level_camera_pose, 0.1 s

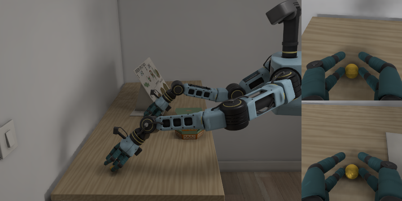R -47 601 1688, -73 68 2, 3 0 100, 23, tips 19 -20 131, 19 20 131, -19 22 132, -19 -22 132. L -186 600 1175, -73 68 2, 3 0 100, 24, tips 19 20 131, 19 -20 131, -19 -22 132, -19 22 132. Base. Camera 633, -2 29 96, 100 6 0
R488650672427568502503500600023t500500500i500500500m500500500r500500500 L453650544427568502503500600024t500500500i500500500m500500500r500500500 B500500500

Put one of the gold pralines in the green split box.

R489644667429571502503500600024m500497500r500504500 L454641544427568502503500600024i500499500m500503499r500497499
